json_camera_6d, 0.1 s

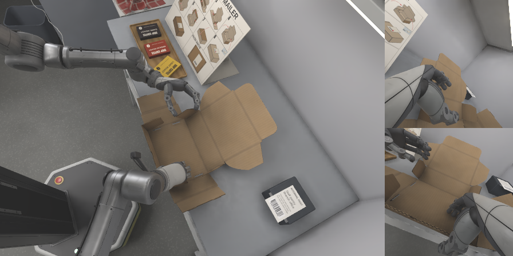R -85 153 800, -28 23 93, 92 -23 33, 74, tips 11 5 134, 25 96 135, 6 95 135, -11 97 131. L -25 -68 806, 35 92 -19, -93 32 -17, 64, tips 12 -11 134, 25 -91 135, 6 -91 135, -12 -92 131. Base. Camera 1622, 10 -41 -90
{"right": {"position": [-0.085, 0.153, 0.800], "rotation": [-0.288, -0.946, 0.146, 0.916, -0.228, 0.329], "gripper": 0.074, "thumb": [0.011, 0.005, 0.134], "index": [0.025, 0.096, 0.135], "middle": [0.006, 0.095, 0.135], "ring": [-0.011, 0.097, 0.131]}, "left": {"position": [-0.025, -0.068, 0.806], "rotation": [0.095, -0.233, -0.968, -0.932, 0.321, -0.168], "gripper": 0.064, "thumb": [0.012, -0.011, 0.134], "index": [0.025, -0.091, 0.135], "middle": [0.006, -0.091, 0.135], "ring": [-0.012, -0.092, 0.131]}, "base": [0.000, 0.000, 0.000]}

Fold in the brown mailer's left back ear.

{"right": {"position": [-0.090, 0.159, 0.810], "rotation": [-0.253, -0.955, 0.157, 0.871, -0.155, 0.466], "gripper": 0.068, "thumb": [0.011, 0.006, 0.134], "index": [0.025, 0.096, 0.135], "middle": [0.004, 0.084, 0.136], "ring": [-0.011, 0.100, 0.132]}, "left": {"position": [-0.013, -0.071, 0.809], "rotation": [0.096, -0.233, -0.968, -0.932, 0.319, -0.169], "gripper": 0.064, "thumb": [0.012, -0.011, 0.134], "index": [0.025, -0.091, 0.135], "middle": [0.006, -0.091, 0.135], "ring": [-0.011, -0.092, 0.131]}, "base": [0.000, 0.000, 0.000]}
